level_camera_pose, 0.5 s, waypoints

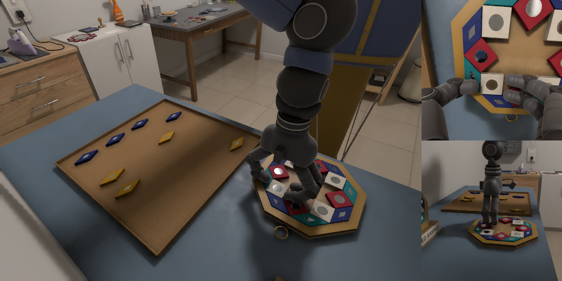R 138 437 341, -1 100 0, 79 0 -61, 43, tips 0 -33 158, 15 32 160, -15 32 160. Camera 461, -3 64 77, 100 5 0
R534609335499600500579500439043t500500500i500500500m500500500

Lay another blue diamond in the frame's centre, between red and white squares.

R532605338499600500579500439043i500499500
